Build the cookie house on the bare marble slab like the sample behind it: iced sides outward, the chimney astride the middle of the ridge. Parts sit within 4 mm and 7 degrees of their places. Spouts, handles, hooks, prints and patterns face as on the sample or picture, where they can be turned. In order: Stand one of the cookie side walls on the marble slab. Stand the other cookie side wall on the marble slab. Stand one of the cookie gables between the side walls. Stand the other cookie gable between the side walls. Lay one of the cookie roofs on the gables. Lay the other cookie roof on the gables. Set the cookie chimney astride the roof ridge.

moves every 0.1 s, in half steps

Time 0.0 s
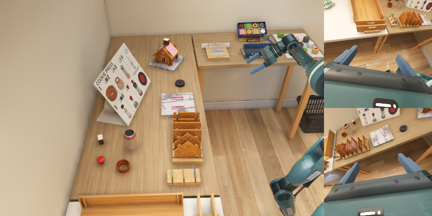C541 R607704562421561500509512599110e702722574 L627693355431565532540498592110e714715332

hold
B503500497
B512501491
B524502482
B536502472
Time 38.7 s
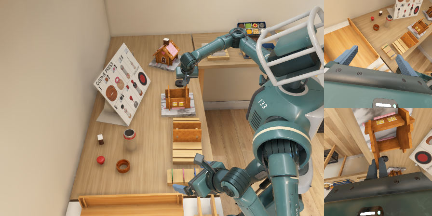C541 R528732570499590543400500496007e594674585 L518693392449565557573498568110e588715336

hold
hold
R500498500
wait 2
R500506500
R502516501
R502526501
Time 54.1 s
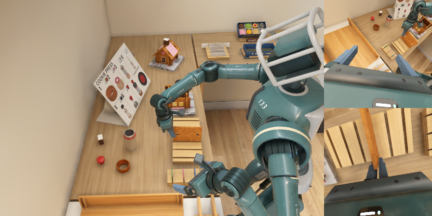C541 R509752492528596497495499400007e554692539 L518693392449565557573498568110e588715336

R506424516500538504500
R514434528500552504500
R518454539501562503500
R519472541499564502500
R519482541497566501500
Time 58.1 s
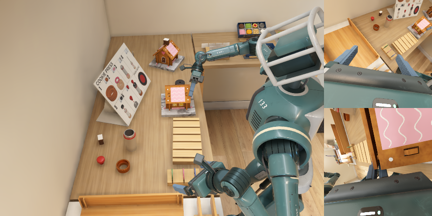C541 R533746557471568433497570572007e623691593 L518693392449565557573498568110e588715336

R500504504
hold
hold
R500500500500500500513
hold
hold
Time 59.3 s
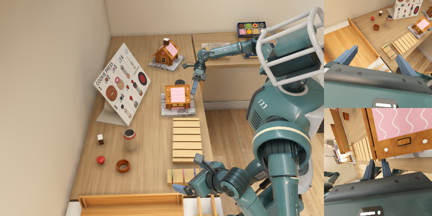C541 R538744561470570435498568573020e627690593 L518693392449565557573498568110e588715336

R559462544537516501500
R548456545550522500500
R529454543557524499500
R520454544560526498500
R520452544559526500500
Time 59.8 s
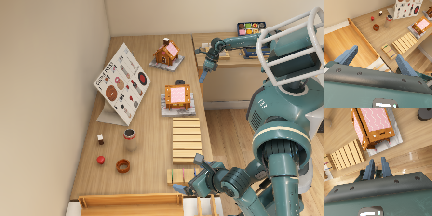C541 R548731573461591484517524596020e644682592 L518693392449565557573498568110e588715336

R521450546559526500500
R521446546559528500500
R524444545552524501500
R525444542544520500500
R525462533525512498500
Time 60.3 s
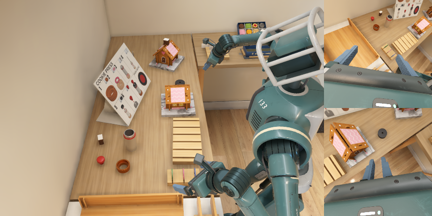C541 R555716585462585536537479590020e645681592 L518693392449565557573498568110e588715336

R519482521509504500500
R512496512
hold
hold
hold
R500500500 B504498496
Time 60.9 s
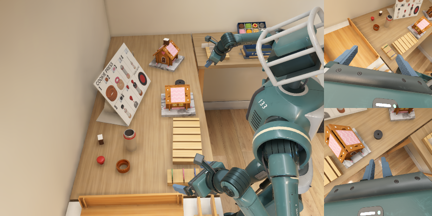C541 R557714587462585538538477590020e648680591 L518693392449565557573498568110e588715336

B513493487
B523488477
B525487476
B516492484
hold
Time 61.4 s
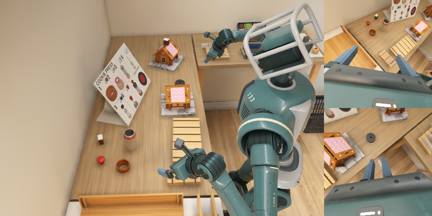C541 R557715600465585539544477587020e649680597 L506693408454566560578498563110e573715347

B499500500
B500500499
B502499497
B504498497
B505498496
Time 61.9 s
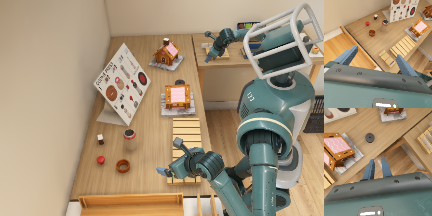C541 R558714600465585540544477587020e650680597 L506693408454565560578498563110e572715347

B505498495
B505497494
B506497494
B507497494
B508496493
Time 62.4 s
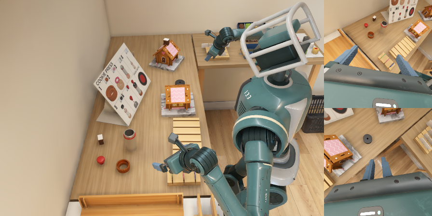C541 R559714604466585541546477586020e650680599 L502693413455565561579498561110e567715351

B508496492
B508496491
B508496491
B509495491
B509495491
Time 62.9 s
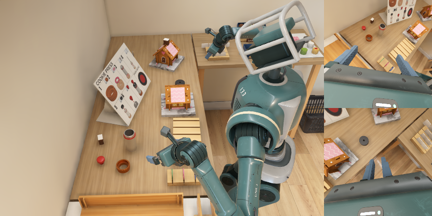C541 R560714609468585542549477584020e651680601 L497693421457565563581498558110e559715357

B509495491
B509496491
B509496491
B510495491
B510495490
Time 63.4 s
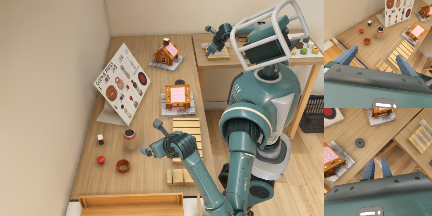C541 R561714615469585543552477582020e652680604 L491693429459565564583498555110e551715363

B509495491
B508496491
B508496492
B508496492
B508496492
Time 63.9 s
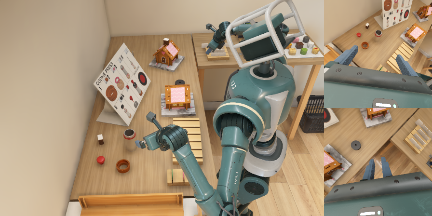C541 R563714621471585544555477580020e653680607 L487693438462565565585498552110e544715369

B507496493
B506497494
B506497494
B505498494
B504498495
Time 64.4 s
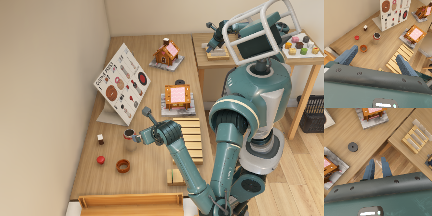C541 R564714626472585545557477579020e654680609 L483693444463565566586498550110e539715374

B504498497
B503498498
B502499498
hold
hold
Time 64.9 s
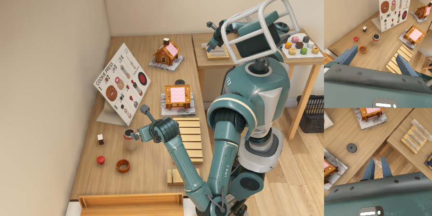C541 R565714627472585545558477578020e654680610 L482693446464565567587498549110e537715376

hold
hold
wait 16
Le492510508
Le482520516
Le478522521
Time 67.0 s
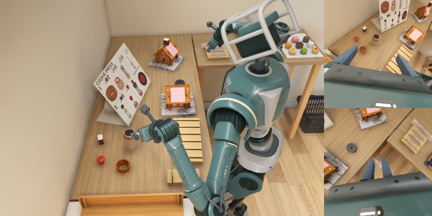C541 R565714627472585545558477578020e654680610 L482693446464565567587498549110e536717378

Le477522523
Le479522523
L492502503503500499460e482518521
L476508505509502495460
L454520510516504489460
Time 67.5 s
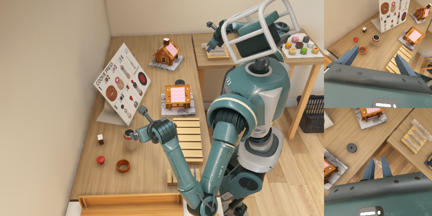C541 R565714627472585545558477579020e654680610 L480694447465564569587495549099e531722383

L429532523523504484460
L413546538526506481460
L414556552523508482460
L419562565517510481500
L429562576511510485500
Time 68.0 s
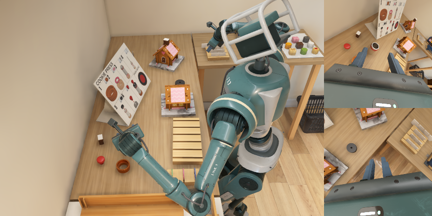C541 R565714627472585545558477578020e654680610 L458707458481554582587470539054e524720385

L437564584506510487500e440492537
L443564589500512489500e433504558
L451564592495514491500e432512575
L458564595489514495500e436514585
L461566599483514499500e438510595
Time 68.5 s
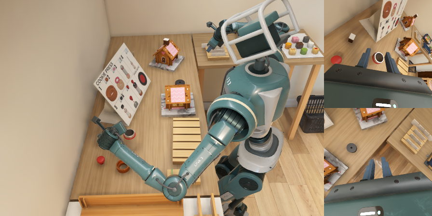C541 R564714627472585545558477578020e654680610 L443726482497556583588462529041e506721403

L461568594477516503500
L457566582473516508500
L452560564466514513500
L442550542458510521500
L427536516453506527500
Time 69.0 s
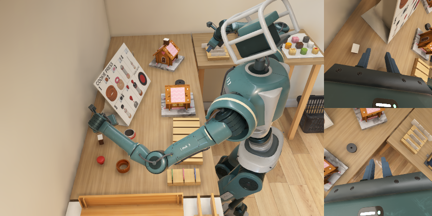C541 R564714627472585545558477578020e654680610 L430743501501578562594478526041e492716429

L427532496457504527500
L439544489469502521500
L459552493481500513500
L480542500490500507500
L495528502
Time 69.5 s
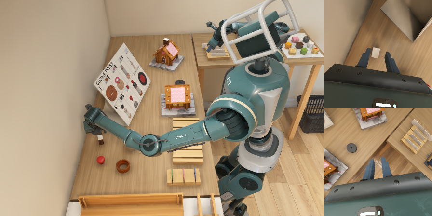C541 R564714627472585545558477579020e654680610 L417755500489591541596499527041e488710441

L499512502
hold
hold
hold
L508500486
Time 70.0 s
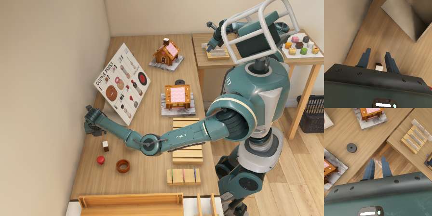C541 R565714627472585545558477579020e654680610 L417756500489591540596500527041e488711441

L517500471500498500500
L527500453500496500500
L532500447
L525500459501498498500
L516500474501498498500e512512473
